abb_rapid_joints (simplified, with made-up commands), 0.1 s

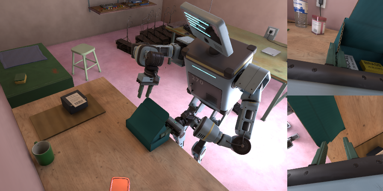R joints 121 23 -74 91 81 -102 -12, 555 -89 1116, 29 1 -96, 94 -21 28, 41. L joints 62 27 -66 114 -41 -71 77, 576 87 978, 100 -3 2, -3 -100 0, 2. Torso joints 431. Base. Camera 1108 503 1772, -53 -57 -63, -76 65 5
T_ROB_R: MoveAbsJ [121.1,22.9,-74.0,91.5,81.4,-101.8,-11.6], v10, fine, tool0;
T_ROB_R: g_MoveTo 40.6;
T_ROB_L: MoveAbsJ [61.5,26.5,-66.2,114.0,-40.9,-70.8,77.2], v10, fine, tool0;
T_ROB_L: g_MoveTo 2.0;
Set_torso [431.2];
Set_base [0.0,0.0,0.0];

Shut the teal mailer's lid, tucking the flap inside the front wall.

T_ROB_R: MoveAbsJ [123.1,14.5,-78.2,76.7,89.4,-102.5,-24.1], v600, fine, tool0;
T_ROB_R: g_MoveTo 46.6;
T_ROB_L: MoveAbsJ [61.3,26.5,-66.3,113.8,-40.0,-71.1,76.9], v20, fine, tool0;
T_ROB_L: g_MoveTo 0.1;
Set_torso [432.1];
Set_base [0.0,-0.2,0.0];
